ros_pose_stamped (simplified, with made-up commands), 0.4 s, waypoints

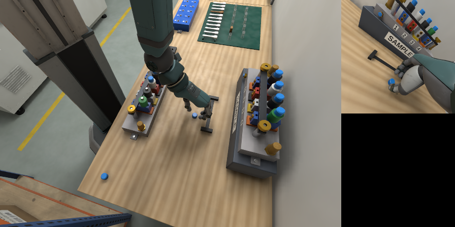R 527 143 35, 0 0 -100, 96 26 0, 32, tips 15 24 124, 21 70 125, 4 71 126. Base. Camera 679 -116 524, -37 34 -86, 73 68 -5
pose: {position: {x: 0.5266, y: 0.1433, z: 0.0347}, orientation: {x: 0.607, y: 0.795, z: 0.001, w: 0.000}}
gripper: {position: 0.0318}
thumb: {thumb_x: 0.0153, thumb_y: 0.0235, thumb_z: 0.1245}
index: {index_x: 0.0214, index_y: 0.0701, index_z: 0.1251}
middle: {middle_x: 0.0039, middle_y: 0.0706, middle_z: 0.1255}
base: {forward: 0.0000, left: 0.0000, turn_left: 0.000}

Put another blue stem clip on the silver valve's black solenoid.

pose: {position: {x: 0.5267, y: 0.1435, z: 0.0154}, orientation: {x: 0.607, y: 0.795, z: 0.000, w: 0.001}}
thumb: {thumb_x: 0.0150, thumb_y: 0.0228, thumb_z: 0.1245}
index: {index_x: 0.0214, index_y: 0.0700, index_z: 0.1251}
middle: {middle_x: 0.0039, middle_y: 0.0706, middle_z: 0.1256}
base: {forward: -0.0002, left: 0.0000, turn_left: 0.000}
